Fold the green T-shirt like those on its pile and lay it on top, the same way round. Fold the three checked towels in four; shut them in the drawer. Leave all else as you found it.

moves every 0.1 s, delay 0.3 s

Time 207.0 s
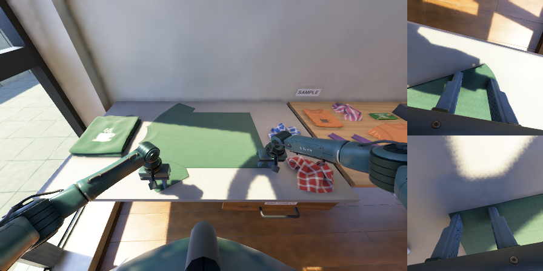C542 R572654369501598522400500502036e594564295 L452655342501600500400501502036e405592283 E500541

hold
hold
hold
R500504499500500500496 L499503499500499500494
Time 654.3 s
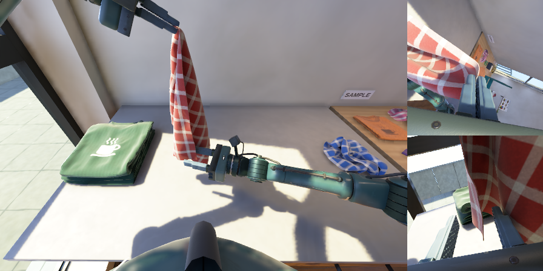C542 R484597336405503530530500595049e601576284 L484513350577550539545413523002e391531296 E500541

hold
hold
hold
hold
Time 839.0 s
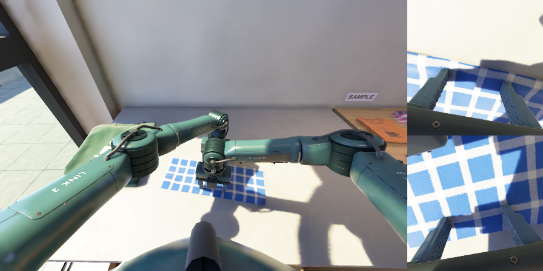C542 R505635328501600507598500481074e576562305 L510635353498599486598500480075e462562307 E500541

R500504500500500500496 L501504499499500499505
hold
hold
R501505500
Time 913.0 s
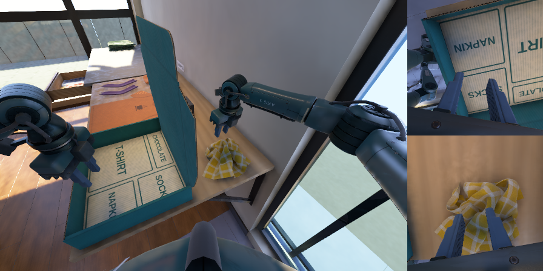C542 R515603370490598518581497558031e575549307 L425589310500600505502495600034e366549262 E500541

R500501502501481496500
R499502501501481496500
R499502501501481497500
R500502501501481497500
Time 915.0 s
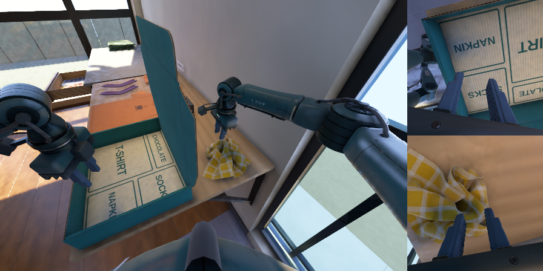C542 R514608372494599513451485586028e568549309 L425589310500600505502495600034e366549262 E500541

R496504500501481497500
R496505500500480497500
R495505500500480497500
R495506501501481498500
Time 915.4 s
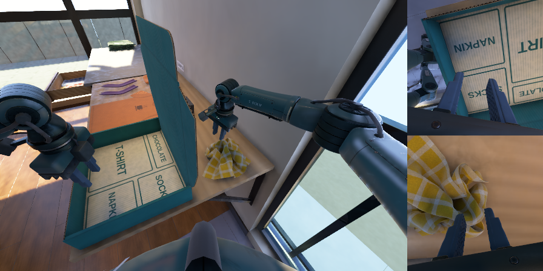C542 R513609373494599513431487571028e566549309 L425589310500600505502495600034e366549262 E500541

R494506501501481498500
R495506500501481497500
R494506500501481497500
R494506500501481497500
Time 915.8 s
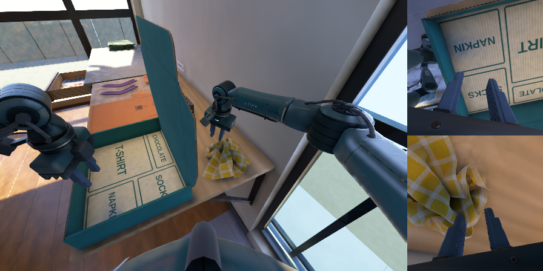C542 R511611373494599512413489549028e564550310 L425589310500600505502495600034e366549262 E500541

R493506500501481497500
R494506501501481497500
R494507501501481497500
R493507501501481497500
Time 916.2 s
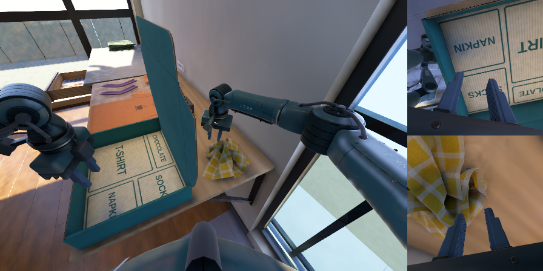C542 R508614373495599512403493523028e560551310 L425589310500600505502495600034e366549262 E500541

R494506500501483497500
R494505500500485498500
R496504500500488499500
R497503500500492499500
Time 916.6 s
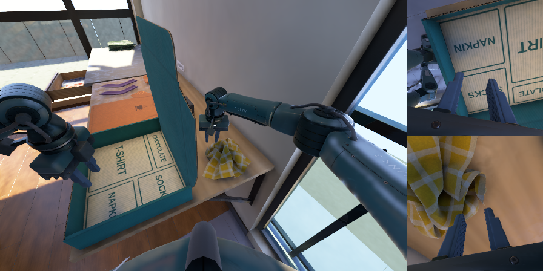C542 R506617373496599512400497495028e557552310 L425589310500600505502495600034e366549262 E500541

hold
hold
R500500500500500500500
hold
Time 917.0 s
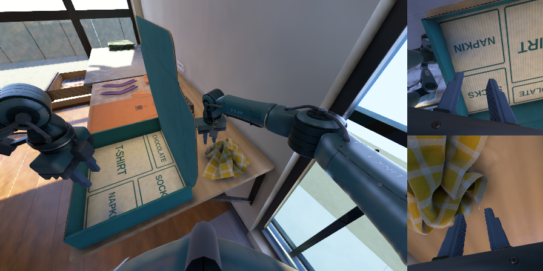C542 R504618374496599511403499477028e554553310 L425589310500600505502495600034e366549262 E500541

R500500500500500500497
R498502500
R496504500501500500497
R495507501
R494508501
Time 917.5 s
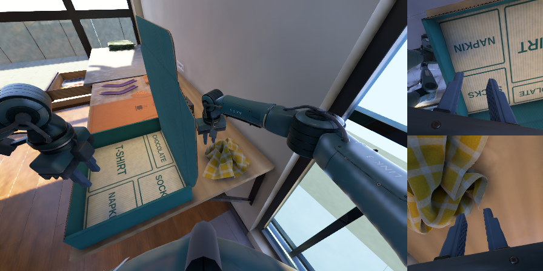C542 R503619374497599511403499476025e553553310 L425589310500600505502495600034e366549262 E500541

R495509501
R496510501
R498511501
R498511501500499499497
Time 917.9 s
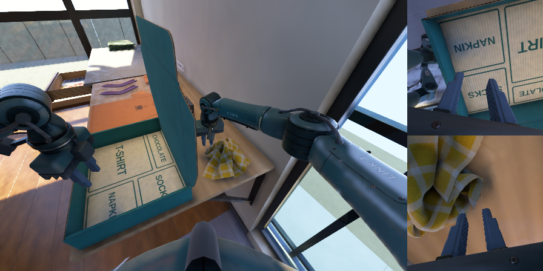C542 R501622374497599512403500476022e551554310 L425589310500600505502495600034e366549262 E500541

R499511501
R499512501500500500500
R499512501
R499511501
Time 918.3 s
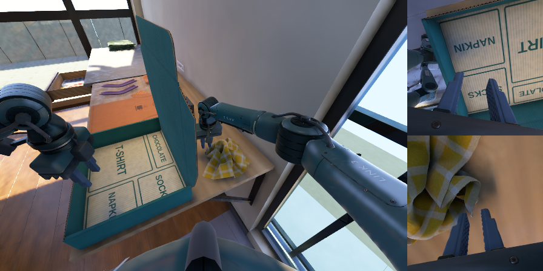C542 R500626374497599512403500475019e548557309 L425589310500600505502495600034e366549262 E500541

R500510501
R500509501
R500507500
R500505500
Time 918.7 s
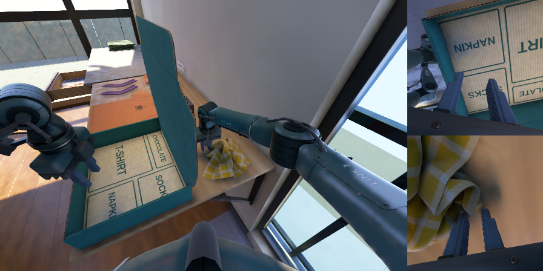C542 R500631375497599512403500476019e545559308 L425589310500600505502495600034e366549262 E500541

hold
hold
hold
R500500500500500500497
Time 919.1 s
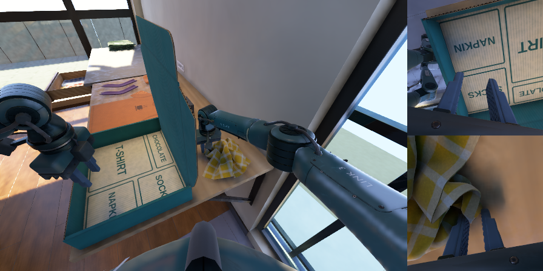C542 R500634375497599512403500476019e543561307 L425589310500600505502495600034e366549262 E500541

R500500500500500500490
R500500499
hold
R501500499
R501500500500501500500
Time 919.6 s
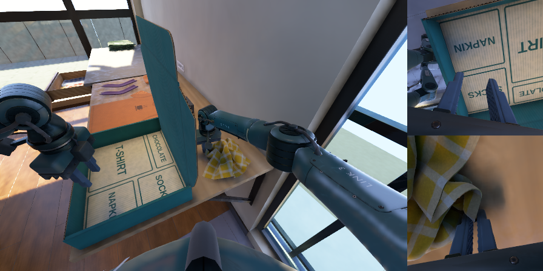C542 R500634375497599512403500476008e543561307 L425589310500600505502495600034e366549262 E500541

hold
hold
hold
R500500500500500500495
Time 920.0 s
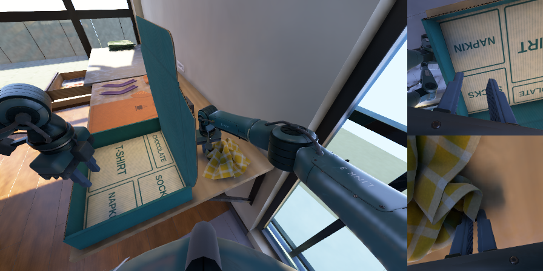C542 R500634374497599512403500476008e544561308 L425589310500600505502495600034e366549262 E500541

hold
hold
hold
hold
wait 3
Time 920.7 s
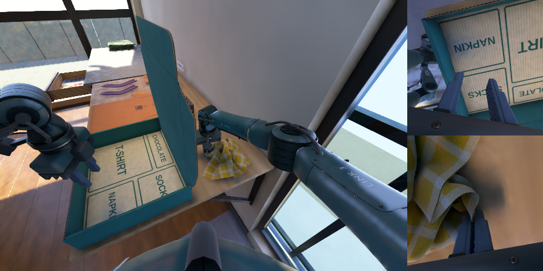C542 R500634374497599512403500476003e544561308 L425589310500600505502495600034e366549262 E500541

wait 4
R501496499
R503491498
R505486498
R505483498
R505480498
R506480497
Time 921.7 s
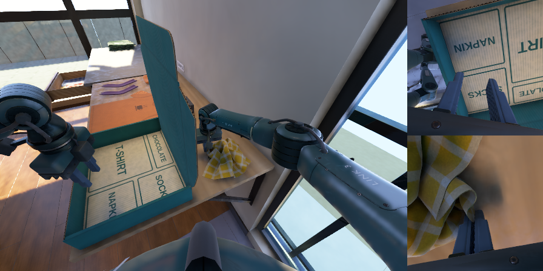C542 R501631374497599512403500476003e546560308 L425589310500600505502495600034e366549262 E500541

R506480497
R505481498
R506481498
R506481497
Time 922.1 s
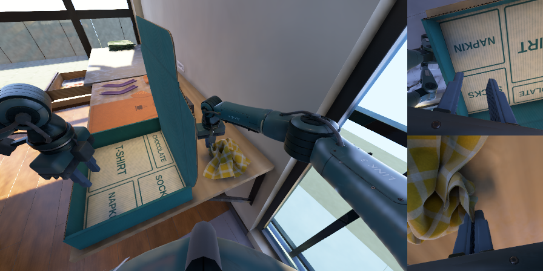C542 R503623373497599512403500476003e553556309 L425589310500600505502495600034e366549262 E500541

R505482497
R504484498500499500500
R503489499
R502493499
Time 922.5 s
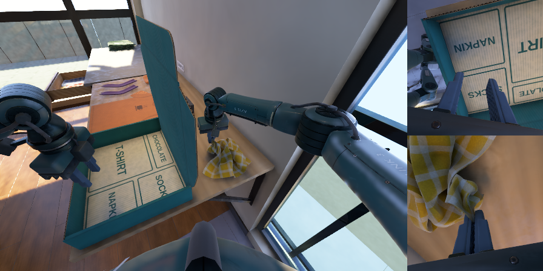C542 R506615372497599512403500476003e558551310 L425589310500600505502495600034e366549262 E500541

R502496500
hold
R500500500
hold
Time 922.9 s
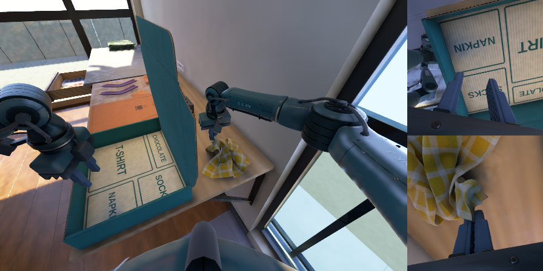C542 R507611371497599512403500475003e561549310 L425589310500600505502495600034e366549262 E500541

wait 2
R501493499501501500500
R503484498503501501500
R506474497504501501500
R508468496505501501500
R508464495505502501500
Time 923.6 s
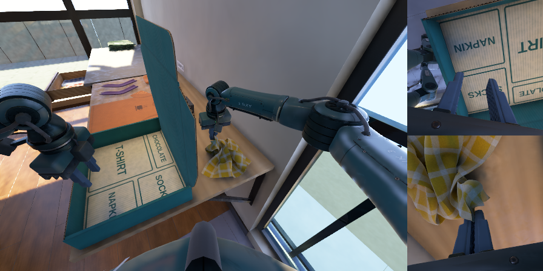C542 R507610371497599513403500476003e561548310 L425589310500600505502495600034e366549262 E500541

R507464494506502502500
R507464494506501502500
R507464494506501501500
R507464494505502501500
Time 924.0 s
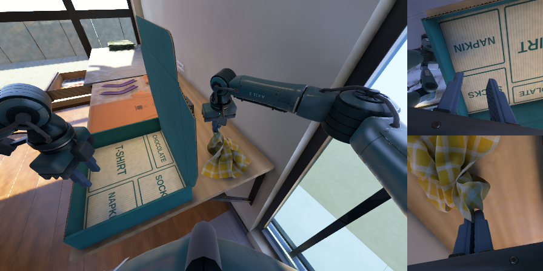C542 R510595369496598521402500478003e572540308 L425589310500600505502495600034e366549262 E500541

R507464494505502501500
R507465494506502502500
R507465494507501502500
R507465493507501501500
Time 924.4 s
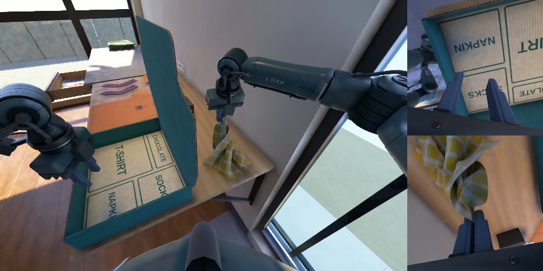C542 R513580366494595529402500481003e579533306 L425589310500600505502495600034e366549262 E500541

R507464493507502501500
R506464492507502501500
R507465492507501501500
R507465492507501501500
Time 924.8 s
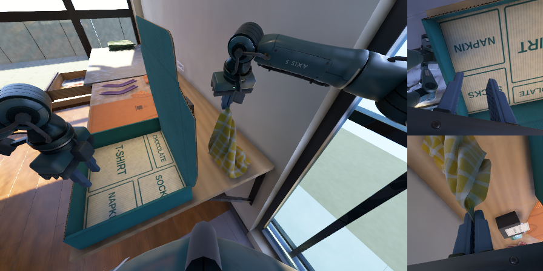C542 R516567364493592538402500482003e583528303 L425589310500600505502495600034e366549262 E500541

R507464493508502502500
R506464493508502502500
R505464493507501501500
R505464493507501501500
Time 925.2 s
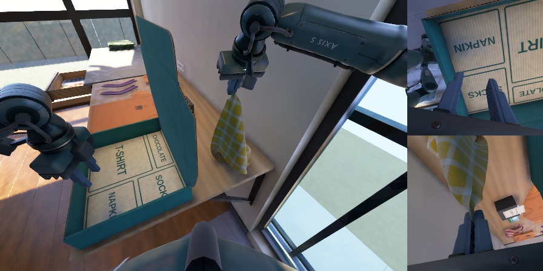C542 R519550360493587549401500484003e589520299 L425589310500600505502495600034e366549262 E500541

R504463493507502501500
R504464493506502501500
R504463493506502500500
R504464493506502500500
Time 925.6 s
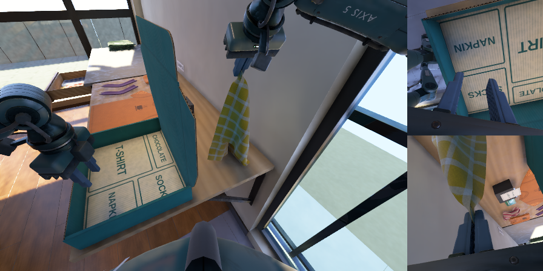C542 R521535357492581558401500486003e592514295 L425589310500600505502495600034e366549262 E500541

R503463493506501501500e500482490
R503463493506501501500
R504464494506502501500
R503467495506502501500
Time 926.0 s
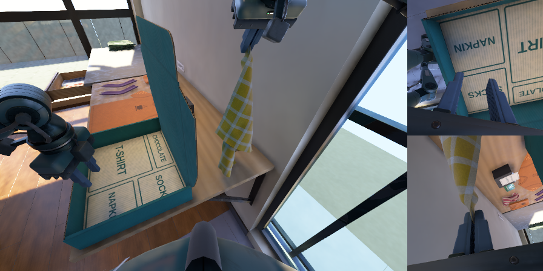C542 R523521354493576565401500489003e592510293 L425589310500600505502495600034e366549262 E500541

R502471495505501500500
R501478496504501500500
R501484498503501500500
R500492499
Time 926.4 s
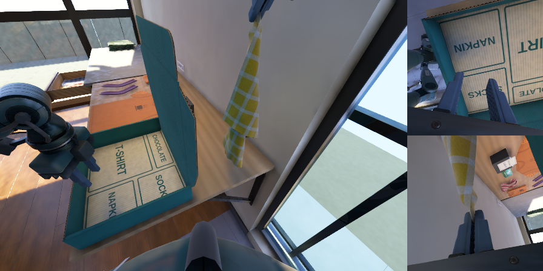C542 R524506352493570571400500491003e591503289 L425589310500600505502495600034e366549262 E500541

hold
R500500500
hold
hold
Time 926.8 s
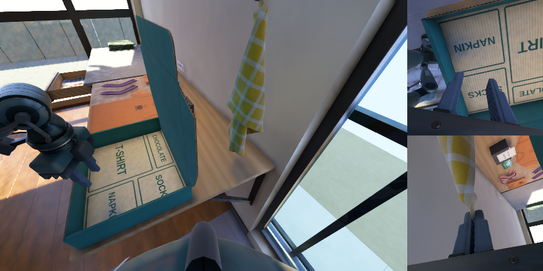C542 R524499350494567574400500492003e590500288 L425589310500600505502495600034e366549262 E500541

hold
hold
hold
hold
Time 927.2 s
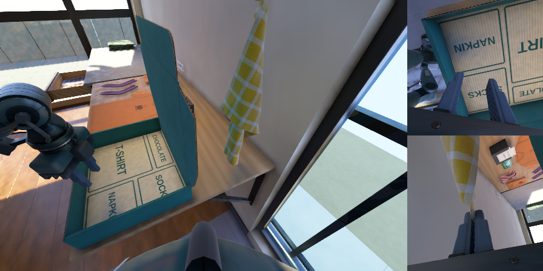C542 R524499350494567574400500492003e590500288 L425589310500600505502495600034e366549262 E500541

hold
hold
hold
hold
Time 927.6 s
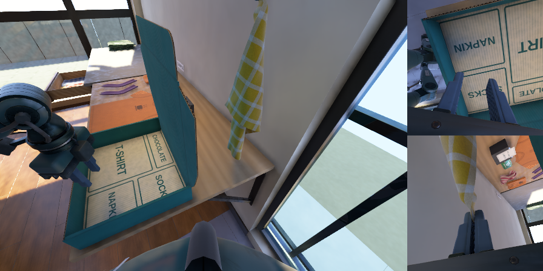C542 R524499350494567574400500492003e590500288 L425589310500600505502495600034e366549262 E500541

hold
hold
hold
hold
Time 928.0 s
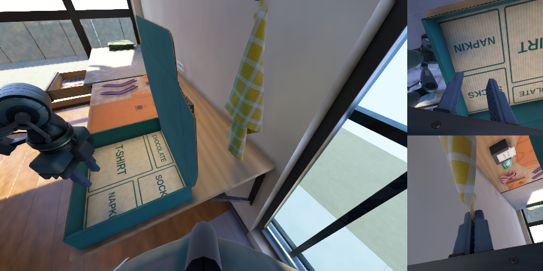C542 R524499350494567574400500492003e590500288 L425589310500600505502495600034e366549262 E500541

hold
hold
hold
hold
